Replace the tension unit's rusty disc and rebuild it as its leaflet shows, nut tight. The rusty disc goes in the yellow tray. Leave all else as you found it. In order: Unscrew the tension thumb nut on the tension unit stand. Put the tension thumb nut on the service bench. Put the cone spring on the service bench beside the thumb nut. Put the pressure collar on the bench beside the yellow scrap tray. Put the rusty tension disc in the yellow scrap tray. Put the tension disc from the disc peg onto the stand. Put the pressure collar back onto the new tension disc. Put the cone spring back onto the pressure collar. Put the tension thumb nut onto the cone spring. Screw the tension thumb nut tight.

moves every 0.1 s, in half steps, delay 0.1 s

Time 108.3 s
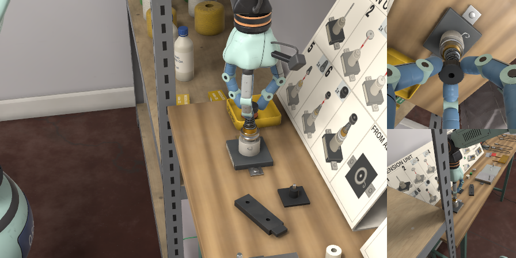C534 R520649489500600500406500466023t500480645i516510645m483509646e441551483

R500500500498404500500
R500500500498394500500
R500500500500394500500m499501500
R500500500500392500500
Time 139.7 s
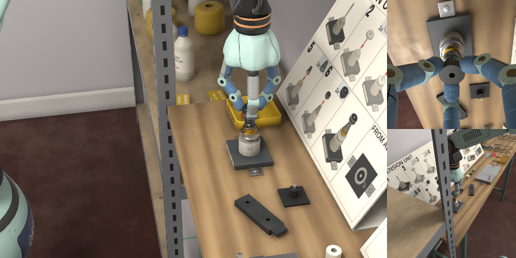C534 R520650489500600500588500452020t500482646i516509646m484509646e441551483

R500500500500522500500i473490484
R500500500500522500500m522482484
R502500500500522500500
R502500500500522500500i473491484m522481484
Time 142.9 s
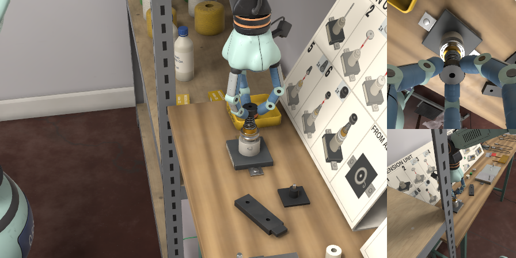C534 R520650489500600500530500405020t500482646i517509646m485510646e441551483

R500500498500510500500t501520489i470495483m519477484
R500500500500510500500
R500500500500510500500
R500500498500510500500
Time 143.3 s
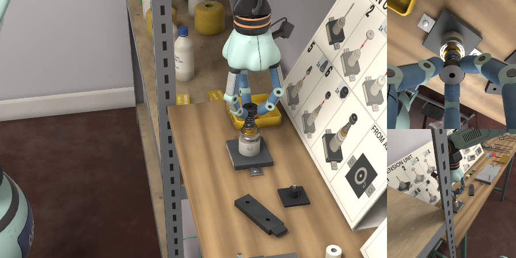C534 R520650489500600500525500403020t500482646i517509646m485510646e441551483

R500500498500510500500
R500500498500510500500
R500500500500510500500
R500500500500510500500t501520489i469496483m518476484
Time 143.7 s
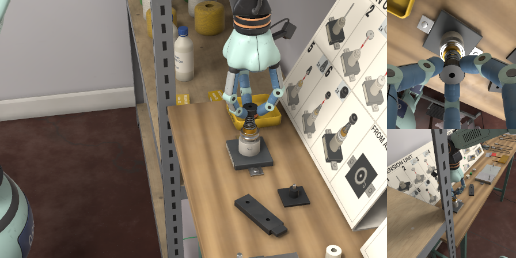C534 R520650489500600500519500402020t500482646i517509646m485510646e441551483

R500500498500510500500
R500500498500510500500
R500500498500510500500
R500500500500510500500
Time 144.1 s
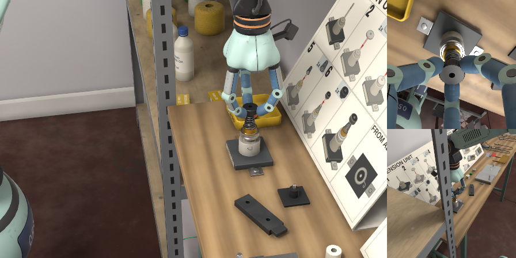C534 R520650489500600500514500401020t500482646i517509646m485510646e441551483

R500500500500500500500
hold
hold
Rt501520489i470496483
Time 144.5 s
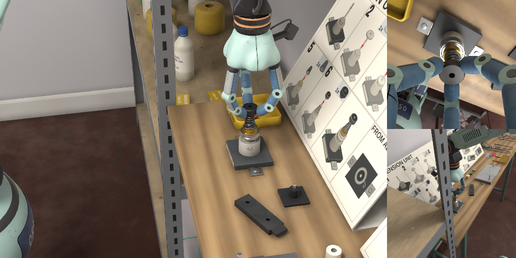C534 R520650489500600500514500401020t500482646i516510646m484509646e441551483

Rt501520489
Rt501518490i473493484m519480485
Rt501508496i488496495m509491495
Rt500499500i501500500m499500500
Rt500498500i502502500m498501500
Rt500496500i503503500m495501500
Rt500490500i508507500m490504500
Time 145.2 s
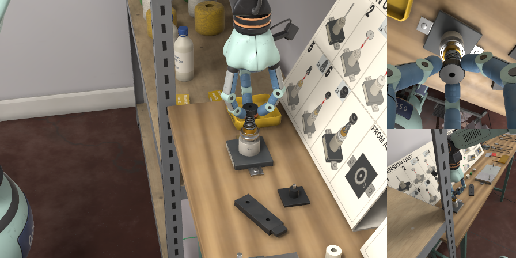C534 R520650489500600500514500401025t500480646i519509646m483511646e441551483

Rt500489500i509506500m489505500
Rt500493500i506504500m493504500
hold
hold
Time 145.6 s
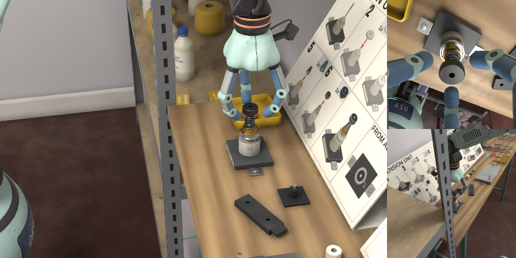C534 R520650489500600500513500401045t500470646i527515646m473516646e441551483

hold
R500488500
R500470500
R496446498
R492426499
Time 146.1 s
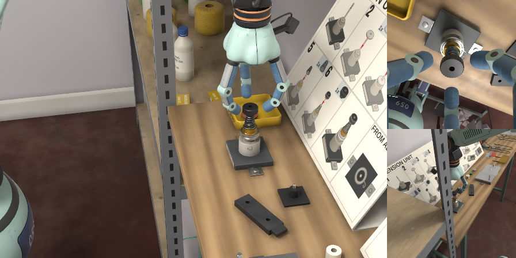C534 R520645489500600500513500401045t500470646i527515646m473516646e440551483

R474426499
R453434496
R431454493
R413472492
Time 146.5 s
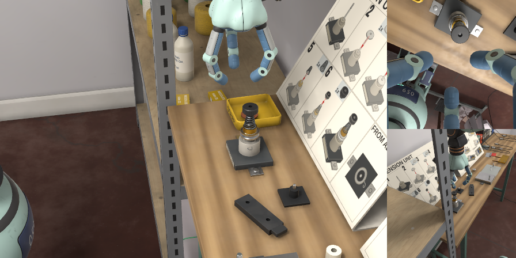C534 R513630489500600500513500401045t500470646i527515646m473516646e430546482

R405486491
R407490491
R419492494
R433494494
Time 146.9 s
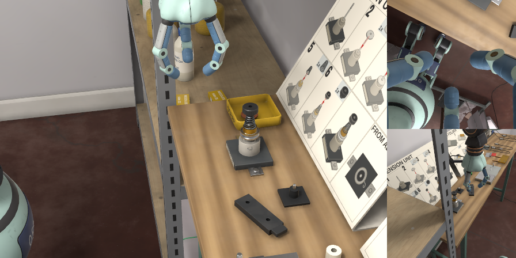C534 R493627487501600500513500401045t500470646i527515646m473516646e411541481

R451496497
R468498497
R484500498
hold
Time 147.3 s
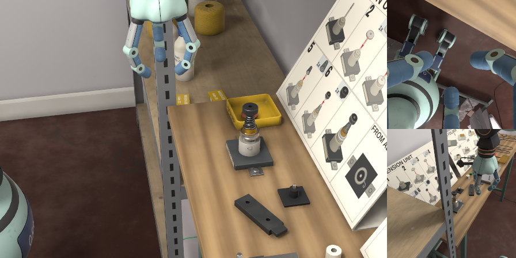C534 R483626486500600500513500401045t500470646i527515646m473516646e400540480

R500500500500500500500
hold
hold
hold
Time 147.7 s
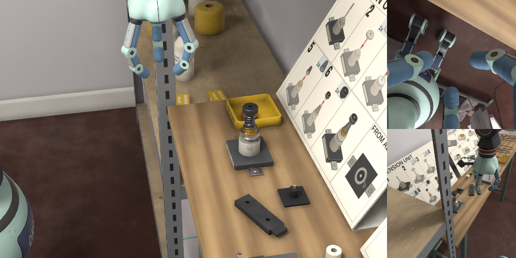C534 R483626486500600500513500401045t500470646i527515646m473516646e399540480

hold
hold
hold
hold
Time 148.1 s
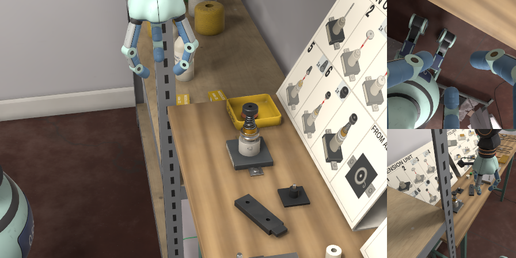C534 R483626486500600500513500401045t500470646i527515646m473516646e399540480

done
